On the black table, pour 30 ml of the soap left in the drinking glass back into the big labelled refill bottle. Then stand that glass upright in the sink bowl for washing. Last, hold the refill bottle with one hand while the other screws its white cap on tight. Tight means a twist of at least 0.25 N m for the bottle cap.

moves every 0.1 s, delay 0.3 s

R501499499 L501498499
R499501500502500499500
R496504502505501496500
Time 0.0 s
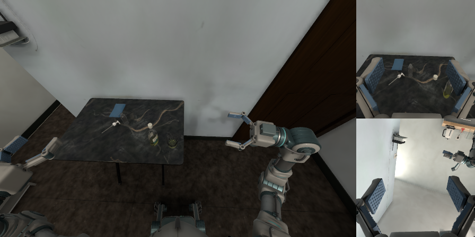C551 R543587310404507527475524406096e610659277 L400578293505507600600499495096e363644238 E499551

R490510505511502491500
R484517508518504487500
R478522511523504483500
R476526513526504480500
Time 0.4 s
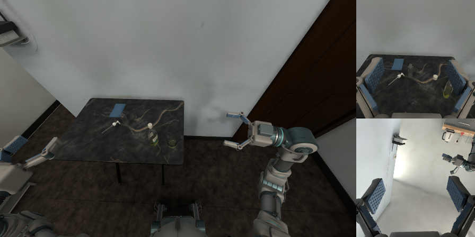C551 R541589311405509529475530408096e610659277 L400578293505508600600499495096e363644238 E499551

R475527514527503477500
R476527513527502475500
R477527512526501474500
R478527511525500474500
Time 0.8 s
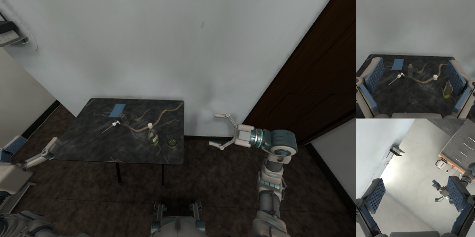C551 R531599316411522539483565426096e609660278 L400578293505508600600499495096e363644238 E499551

R479527511523498473500e493492511
R479528511522497471500e491490513
R479529511521495470500e490488514
R479530509519494469500e488487515
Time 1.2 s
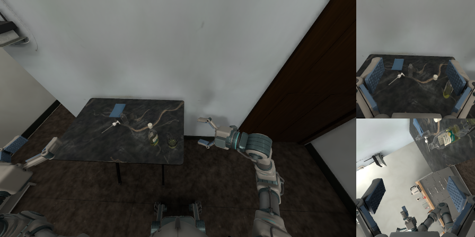C551 R521612322423537551514589457096e607657281 L400578293505508600600499495096e363644238 E499551

R480530508517492469500e487486516 L501499498
R481530508515491468500e484485517
R483530507513489467500e482484518
R484530506511488468500
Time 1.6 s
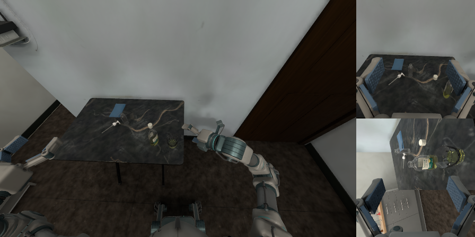C551 R511625327438552559556582486096e603652287 L400578293505508600600499495096e363644238 E499551

R484531504508486469500
R485533503506485469500
R486533502505485471500
R487532500503486475500
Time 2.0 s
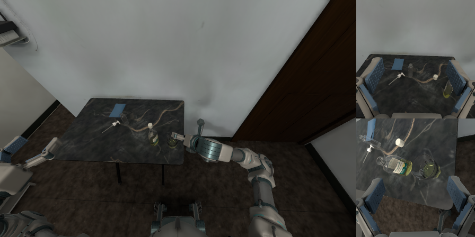C551 R503639330456566561587547512096e596646294 L400578293505508600600499495096e363644238 E499551

R491526499501489481500
R494517499500493488500
R497509499500496494500
hold
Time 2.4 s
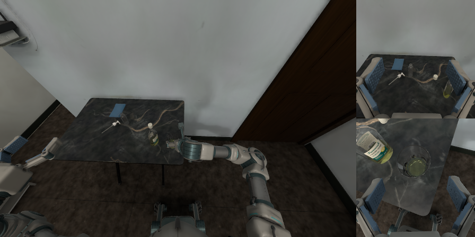C551 R497654331473576558594508534096e588640299 L400578293505508600600499495096e363644238 E499551

hold
hold
hold
hold
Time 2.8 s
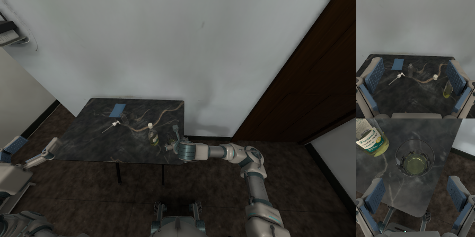C551 R496658331477578557592499538096e585640300 L401578293505508600600499495096e363644238 E499551

R502497498
hold
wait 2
R499502501
R497507505
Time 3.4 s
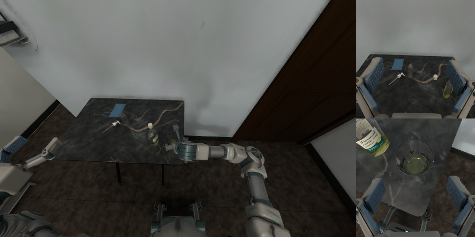C551 R496657330476578557592500538096e585639300 L401578293505508600600499495096e363644238 E499551

R495513510
R494518513
R493523516e494515497
R493524518
R493522516
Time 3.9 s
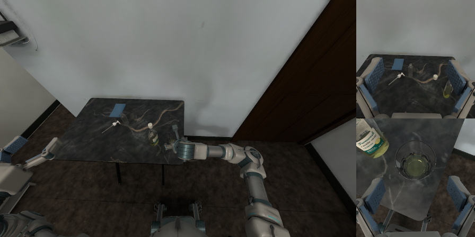C551 R494660333476579557592500538096e584641300 L401578293505508600600499495096e363644238 E499551

R494518513
R497512509
R499507505
R500502502
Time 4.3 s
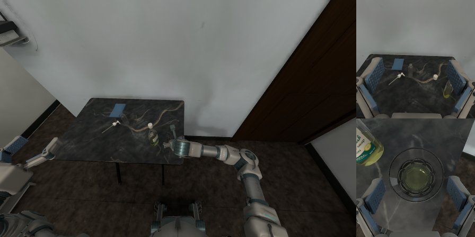C551 R491671341477579557592500538096e581646299 L401578293505508600600499495096e363644238 E499551

hold
hold
R501498499500500500460
R501498499500500500460
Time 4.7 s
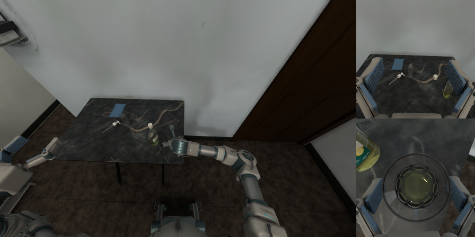C551 R490675344477579557592500538096e580648299 L401578293505508600600499495096e363644238 E499551

R501498499501500501460
R501498499501500501460
R501499499500500500490
R501499499499500500490
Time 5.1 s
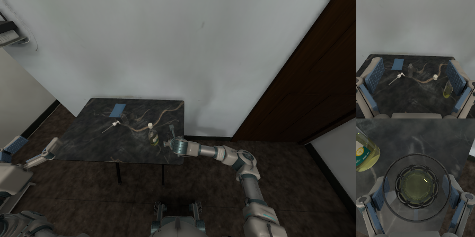C551 R490675344477578557592500538077e580648299 L401578293505508600600499495096e363644238 E499551

R501499499500500500490
hold
hold
hold
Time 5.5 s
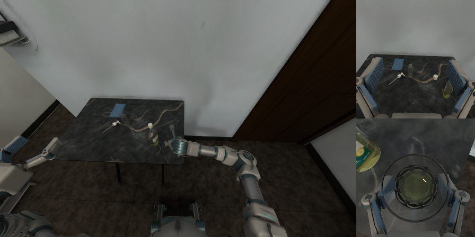C551 R490675344476578557592500538074e581648299 L401578293505508600600499495096e363644238 E499551

hold
R501493499
R501486499
R500475499
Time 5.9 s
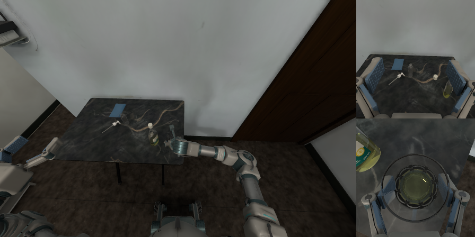C551 R490675344476578558592500538074e581648299 L401578293505508600600499495096e363644238 E499551

R500470499
R501474499
R501482499
R501490499
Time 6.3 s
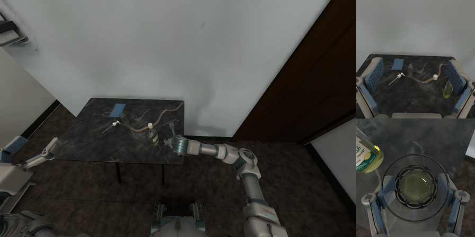C551 R490669343476578558592500538074e580645300 L401578293505508600600499495096e363644238 E499551

hold
R501497499
hold
R500497499
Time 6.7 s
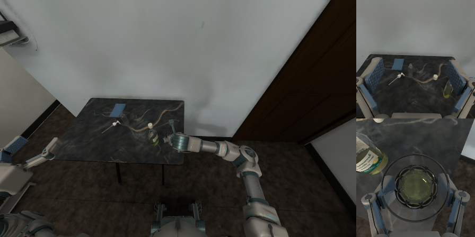C551 R490663344476578558592500538074e580641301 L401578293505508600600499495096e363644238 E499551

R498493498
R495488496500501500500
R490478494500503500500e481493506
R484469492500505500500
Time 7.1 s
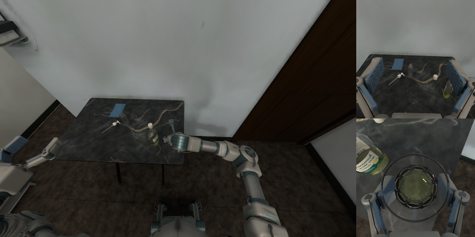C551 R489663344476578558592500538074e579641302 L401578293505508600600499495096e363644238 E499551

R479462489500505500500
R476457488500505500500e466466510
R475456488499506500500e466457508
R474458487499506500500e468450504
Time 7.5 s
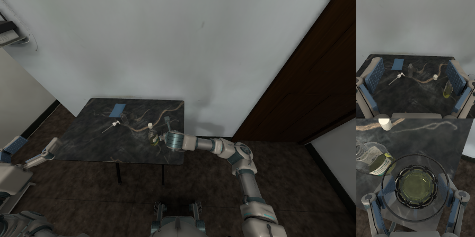C551 R484653341479578558594500534074e572637304 L401578293505508600600499495096e363644237 E499551

R471466486497506501500e468451500
R468476484495506503500e465465497
R464489483491507504500e464480495
R463499482489506505500e462486493
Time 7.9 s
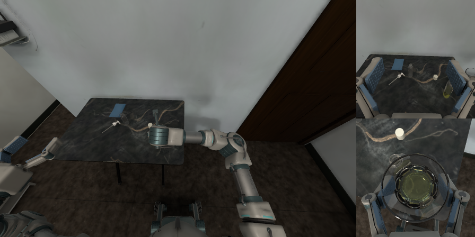C551 R472636336485579559597500525074e559620307 L401578293505508600600499495096e363644238 E499551

R467506483487505506500e469498494
R473507484487504507500
R484508488487503508500
R494506492487502508500
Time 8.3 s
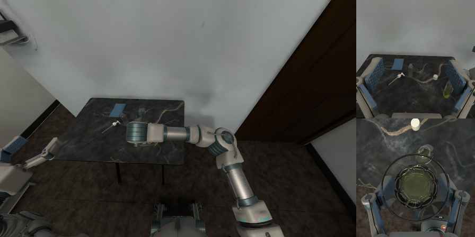C551 R457633329486586548599508515074e544608305 L401578293505508600600499495096e364643237 E499551

R502505494486501507500
R506504496487500507500
R507504496487499507500
R506504496487499507500
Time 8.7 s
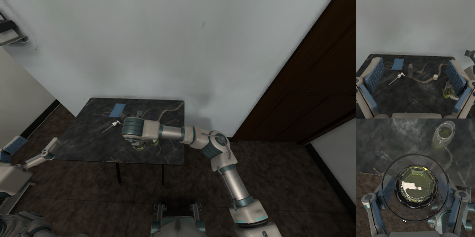C551 R450637324478593531598521508074e539611304 L401578292505508600600499495096e364643237 E499551

R506503496487500507500
R506503496487500507500
R506504496487500507500
R506504496487500507500
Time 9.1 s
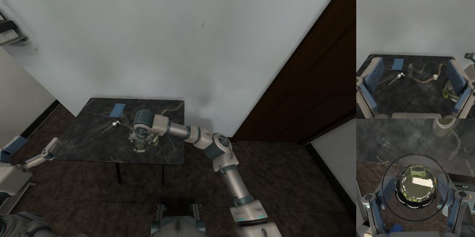C551 R452639323468594512595532503074e543618305 L401578292505508600600499495096e363643237 E499551

R505503496489500506500
R505502496491500505500
R504500497493500504500
R503499498495500502500
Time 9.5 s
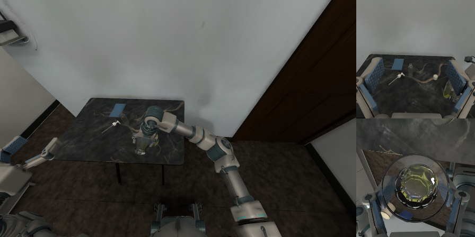C551 R454642322459591494591541496074e547625306 L401578292505508600600499495096e363643237 E499551

hold
hold
hold
hold
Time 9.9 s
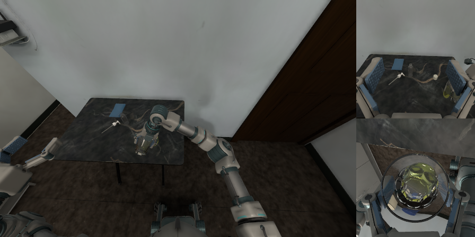C551 R455643321455588485589544492074e549629305 L401578292505508600600499495096e363643237 E499551

R501498499
hold
hold
hold
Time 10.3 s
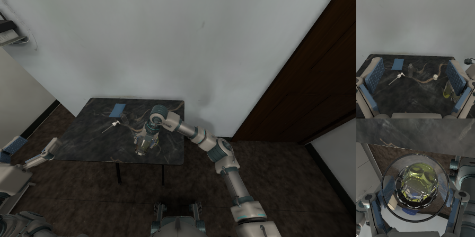C551 R455643321455588485589544492074e549629305 L401578292505508600600499495096e363643237 E499551

hold
hold
hold
hold
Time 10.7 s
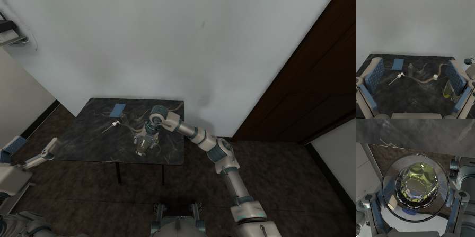C551 R455643321455588485589544492074e549629305 L401578292505508600600499495096e363643237 E499551

R501498500
R501498502
R500498505499500501500
R499499508
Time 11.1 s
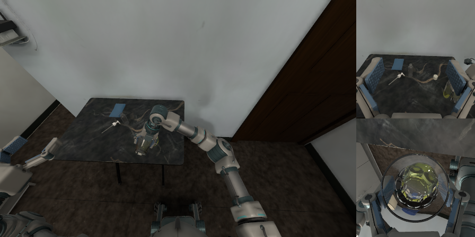C551 R455643321455588485589544492074e549629305 L401578292505508600600499495096e363643237 E499551

R499499511
R498499513500501501500
R498499514499501501500
R498499515
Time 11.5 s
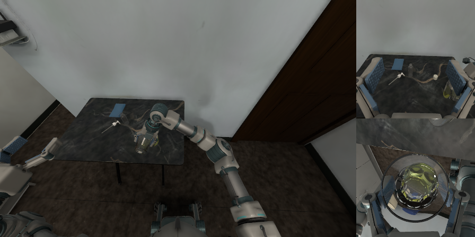C551 R454643325454588484589545491074e548629305 L401578292505508600600499495096e363643237 E499551

R499499513499500501500
R500500510498500502500
R501500507497500502500
R501499505497500502500
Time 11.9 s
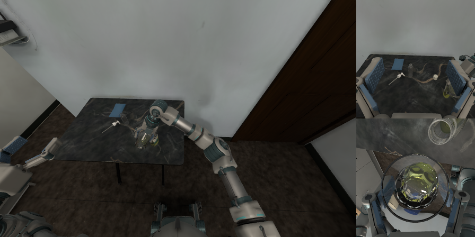C551 R453644331454587483589545490074e545627305 L401578292505508600600499495096e363643237 E499551

R501499503497501502500
R502499501497500502500
R503499500497500502500
R502498499497500502500
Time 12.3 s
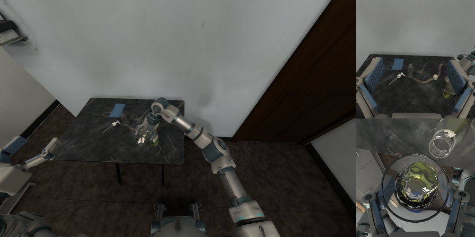C551 R453645335452585480587547488074e543627305 L401578292505508600600499495096e363643237 E499551

R502497499497500502500
hold
R501497499498500501500
R501497499498500501500
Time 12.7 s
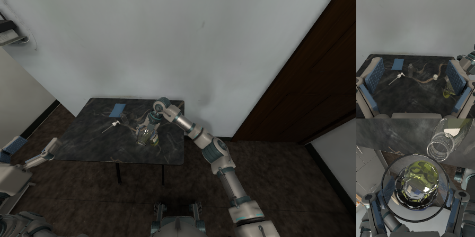C551 R453645335449583476586549486074e543628304 L401578292505508600600499495096e363643237 E499551

hold
R502497499499500501500
hold
R502497499499500501500
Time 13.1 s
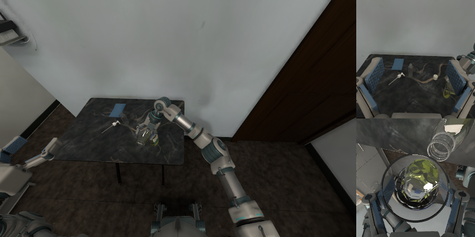C551 R453645335448581473586549485074e542628304 L401578292505508600600499495096e363643237 E499551

R501497499499500501500
R501497499498500501500
hold
hold
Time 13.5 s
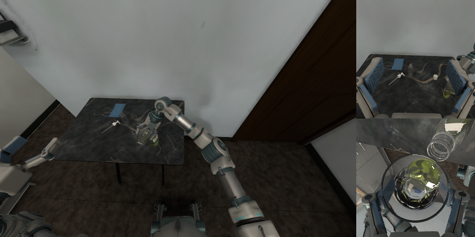C551 R453644336447580472585550484074e542628304 L401578292505508600600499495096e363643237 E499551

R502497498499500501500
hold
R502497499498500501500
hold
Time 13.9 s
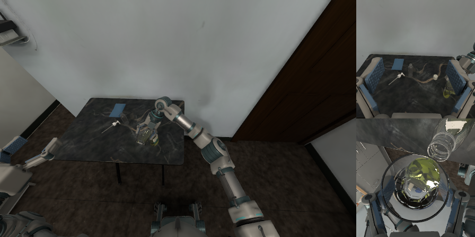C551 R453644336447580471585550483074e542628304 L401578292505508600600499495096e363643237 E499551

R501497499499500501500
R501498498499500501500
R502498498
R502498499499500501500
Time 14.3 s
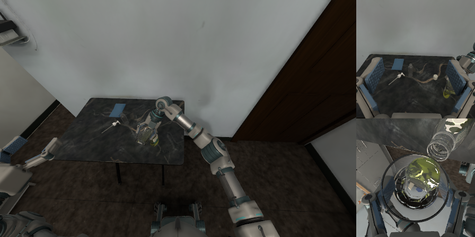C551 R453644336446578469584551482074e542628304 L401578292505508600600499495096e363643237 E499551

hold
R501497499499500501500
R501497499498500501500
hold
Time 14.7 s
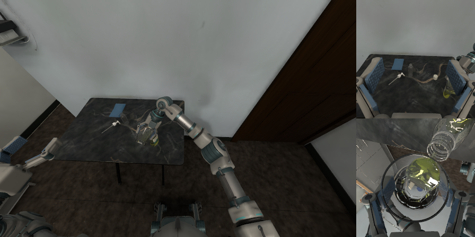C551 R454644336445577468584552481074e542629304 L401578292505508600600499495096e363643237 E499551

R502497498
R502497498499500501500
hold
R501497499498500501500
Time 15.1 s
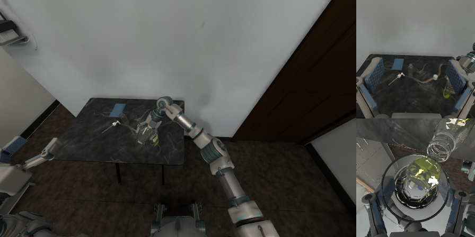C551 R453644336445576467583552480074e542629304 L401578292505508600600499495096e363643237 E499551

hold
hold
R502497499499500501500
hold
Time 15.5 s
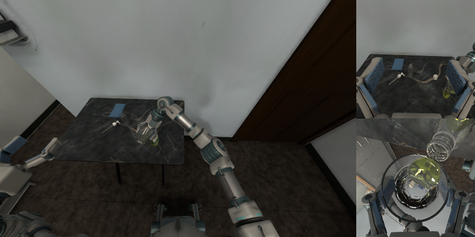C551 R454644336444575465583552479074e542629304 L401578292505508600600499495096e363643237 E499551

R501498499499500501500
R501497498499500501500
R501497498498500501500
hold
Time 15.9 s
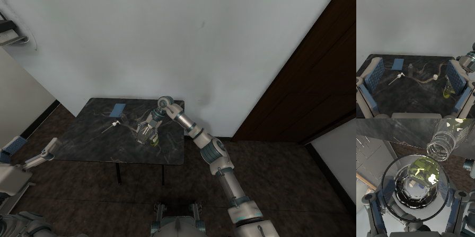C551 R454643336443574464582553479074e541629304 L401578292505508600600499495096e363643237 E499551

R502497499
R502497499499500501500
hold
R502498499498500501500
